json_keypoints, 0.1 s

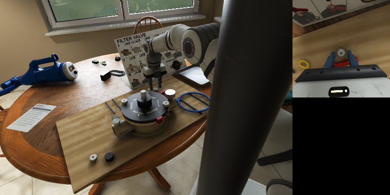R 447 592 39, 0 1 -100, 81 -59 -1, 40. Base. Camera -214 145 529, 64 51 -57, 56 -82 -10
{"arm": {"points": [447.0, 590.7, 159.4, 422.3, 609.4, 39.6, 470.7, 574.2, 39.1]}, "base": [0.0, 0.0, 0.000]}

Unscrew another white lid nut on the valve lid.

{"arm": {"points": [437.3, 583.2, 192.5, 414.0, 605.8, 72.6, 459.9, 561.8, 72.3]}}
